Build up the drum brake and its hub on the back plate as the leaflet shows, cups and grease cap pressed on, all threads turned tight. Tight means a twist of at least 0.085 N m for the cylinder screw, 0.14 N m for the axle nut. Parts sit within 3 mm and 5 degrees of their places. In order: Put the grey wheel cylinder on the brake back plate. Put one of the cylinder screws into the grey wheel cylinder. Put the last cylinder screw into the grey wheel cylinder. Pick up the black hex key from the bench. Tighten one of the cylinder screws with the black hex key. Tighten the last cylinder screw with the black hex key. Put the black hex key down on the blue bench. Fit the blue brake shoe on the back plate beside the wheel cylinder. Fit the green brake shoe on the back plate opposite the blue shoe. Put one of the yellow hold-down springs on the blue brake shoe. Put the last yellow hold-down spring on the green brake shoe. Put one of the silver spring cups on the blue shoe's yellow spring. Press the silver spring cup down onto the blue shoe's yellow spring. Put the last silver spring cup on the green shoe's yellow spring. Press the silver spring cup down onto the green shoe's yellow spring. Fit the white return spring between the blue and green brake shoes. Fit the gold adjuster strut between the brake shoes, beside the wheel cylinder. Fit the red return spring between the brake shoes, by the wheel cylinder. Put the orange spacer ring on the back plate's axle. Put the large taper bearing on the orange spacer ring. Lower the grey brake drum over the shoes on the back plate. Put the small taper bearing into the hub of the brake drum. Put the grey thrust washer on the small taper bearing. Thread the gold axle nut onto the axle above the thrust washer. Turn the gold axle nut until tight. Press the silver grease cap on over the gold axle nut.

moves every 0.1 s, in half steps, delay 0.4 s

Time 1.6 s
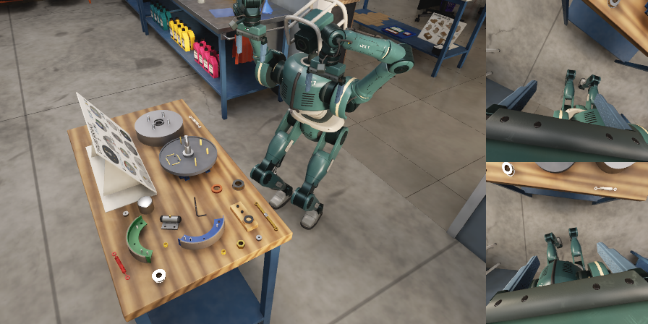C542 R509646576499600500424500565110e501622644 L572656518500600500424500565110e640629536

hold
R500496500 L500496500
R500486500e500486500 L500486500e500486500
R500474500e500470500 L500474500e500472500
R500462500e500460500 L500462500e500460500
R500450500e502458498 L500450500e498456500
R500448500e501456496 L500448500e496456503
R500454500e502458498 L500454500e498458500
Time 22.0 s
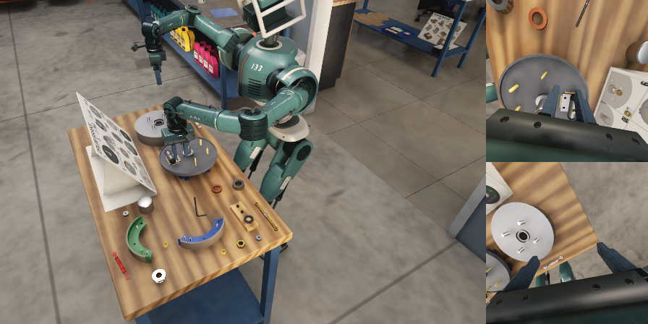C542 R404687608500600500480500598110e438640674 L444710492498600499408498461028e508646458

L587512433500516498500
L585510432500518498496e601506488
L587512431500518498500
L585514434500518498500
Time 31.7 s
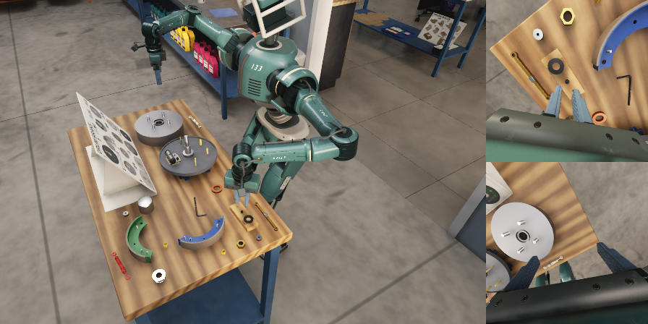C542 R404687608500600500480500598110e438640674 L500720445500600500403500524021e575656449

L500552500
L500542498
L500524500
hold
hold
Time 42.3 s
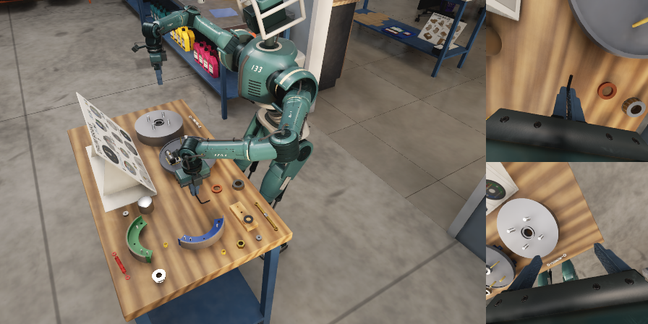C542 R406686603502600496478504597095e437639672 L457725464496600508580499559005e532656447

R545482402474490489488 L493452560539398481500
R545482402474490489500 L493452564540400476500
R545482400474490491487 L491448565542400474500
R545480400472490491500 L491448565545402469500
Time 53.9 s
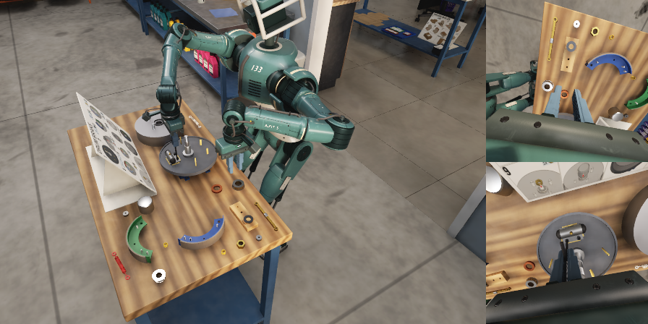C542 R436702504500600500452500588005e437627577 L495687452500600501414500449023e568645448

R500510500502520500500
R500510500500490500500
R500510502500484500500
hold
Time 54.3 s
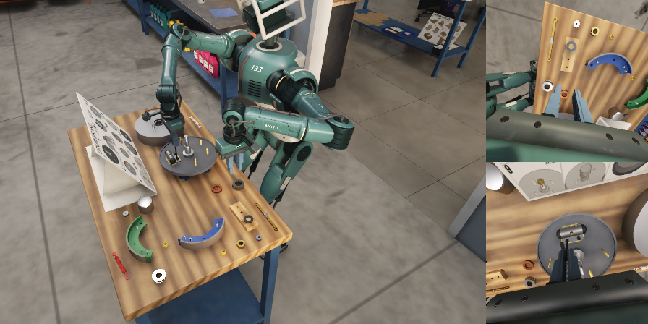C542 R436702504500600499453501588005e437628577 L494687452500600501414500449023e568645448

hold
R500502500
R500492500
R500480500
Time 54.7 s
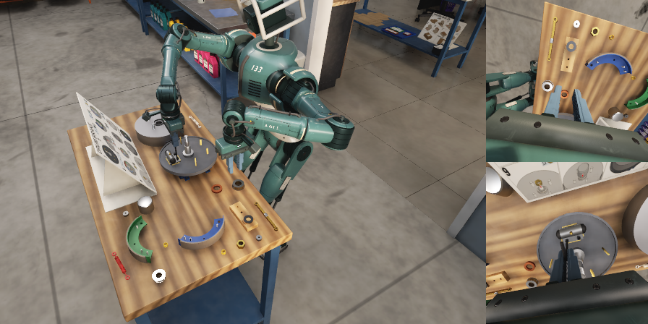C542 R436702504500600499452500588005e437628577 L494687452500600501414500449023e568645448

R500472500
R500482500
hold
hold
hold
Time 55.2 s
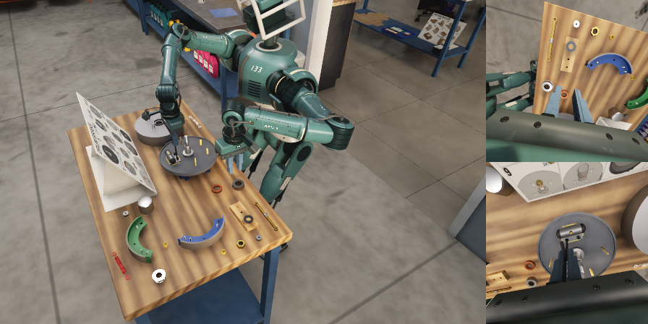C542 R436700504500600500452500588005e437627577 L494687452500600501414500449023e568646448

hold
R502506500500490500500e502498498
R502512500500480500500e500502498
R500514500500476500500
R500512500500480500500
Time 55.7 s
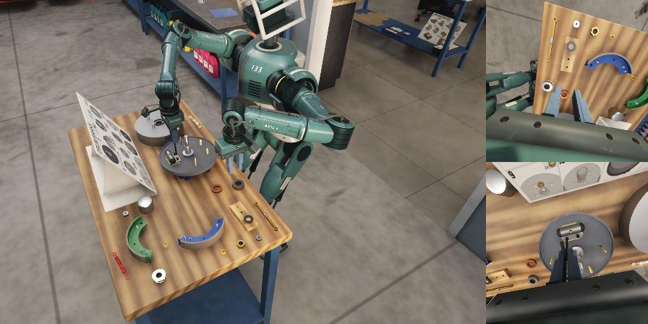C542 R436698504500600500452500588005e437626577 L494687452500600501414500449023e568645448

R500508500500488500500
hold
hold
hold
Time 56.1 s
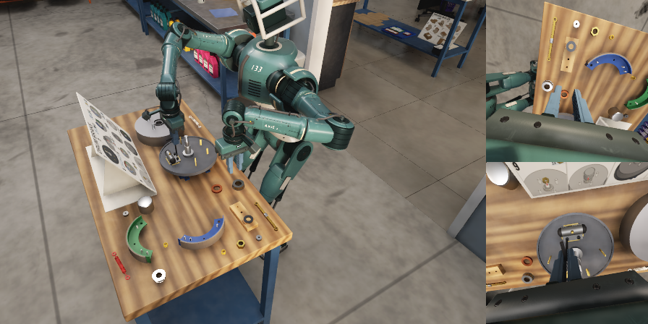C542 R436700504500600500442500581005e437627577 L494687452500600501414500449023e568645448

R500502502
R500506502
R500508502
R500508500
R500508500
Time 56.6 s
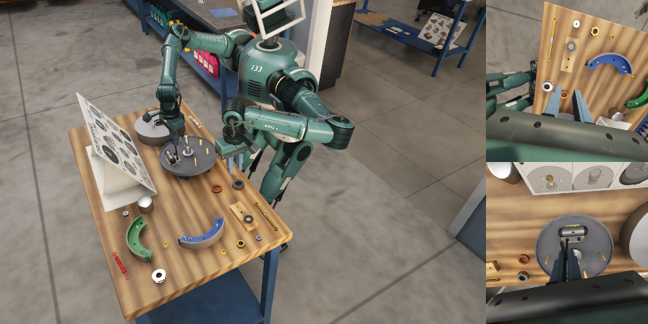C542 R436701504500600500438500578005e437628577 L494687452500600501414500449023e568645448

R500508500
hold
hold
R500508500500546500500
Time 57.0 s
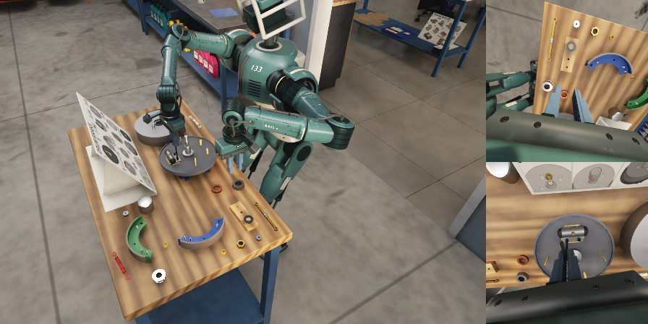C542 R437702504500600500438500578005e436628577 L494687452500600501414500449023e568645448

R500508498500594500500e515486491
R499508496500612500500e520482488
R499508496500614500500e520484488 L500500498
R498508498500614500500e509494494
R498508498500616500500e500504498
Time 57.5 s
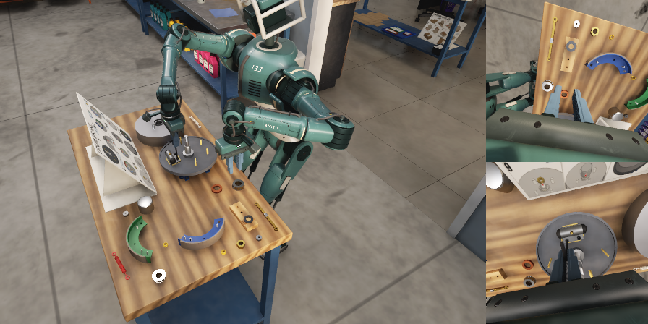C542 R437702504500600499457500590005e437628577 L494687452500600501414500449023e568645448

R498508498500616500500e500504498
R498508498500616500500e498504498
R498508498500616500500e500502498
R498508498500614500500e500504498
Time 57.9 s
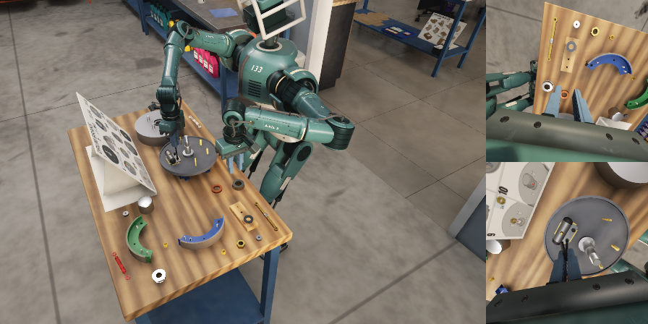C542 R436702504500600500538500592005e440625575 L495687452500600501414500449023e568646448

R498508498500614500500e500504498
R498508500500616500500e500502498
R498508500500614500500e500500498
R498508500500616500500e500500498
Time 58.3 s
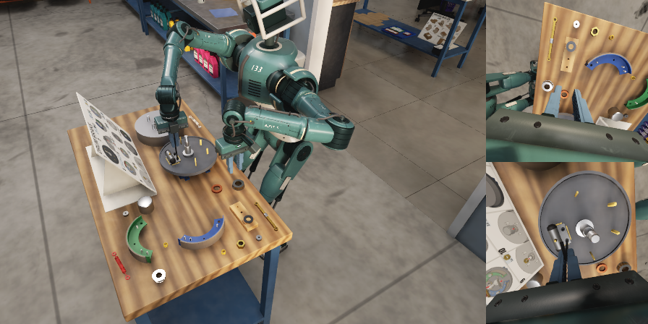C542 R436702504500600500595500532005e440625575 L494687452500600501414500449023e568645448

R498508500500616500500e498504500
R498508500500614500500e502500500
R498508500500614500500e498502500
R498508502502616500500e498502500
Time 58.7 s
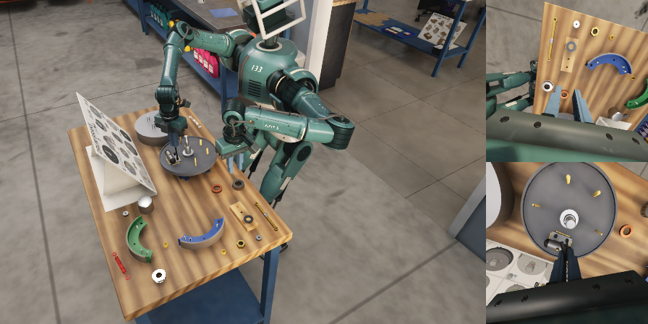C542 R436702504500600500587500450005e440625575 L495687452500600501414500449023e568645448

R500508502500614500500e500500498
R500508502500614502500e498502500
R500502502502614500500e502498500
R500502502502616500500
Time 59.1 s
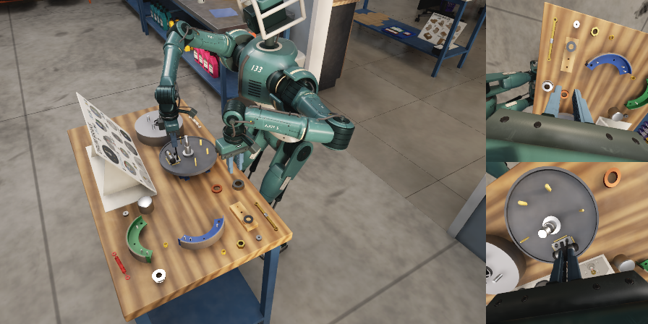C542 R436703504500600500519500402005e440625575 L495687452500600501414500449023e568645448

R500502500502616500500
R502502500500606502500
R500502500500566502500
R500502500500522500500
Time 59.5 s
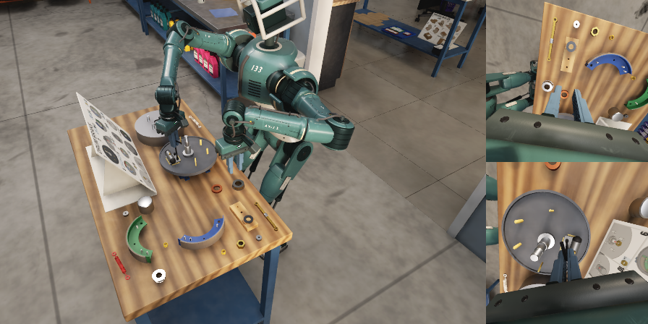C542 R436703505501600500439500421005e440625576 L494687452500600501414500449023e568646448

hold
R500502500500500500500
hold
hold
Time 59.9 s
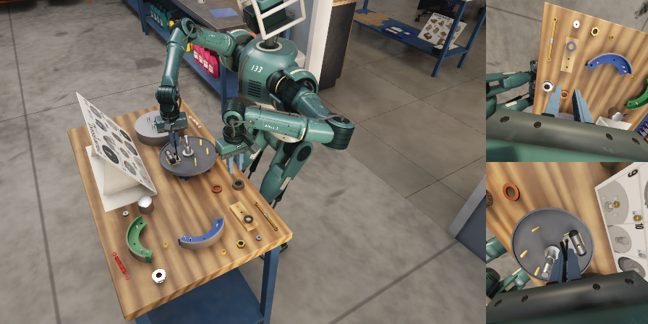C542 R436703505500600500404500470005e444621574 L495687452500600501414500449023e568645448

R498496500500494500500
R498490500500484500500
R498490500500446500500
R500496498500404500500
R500500498500384500500
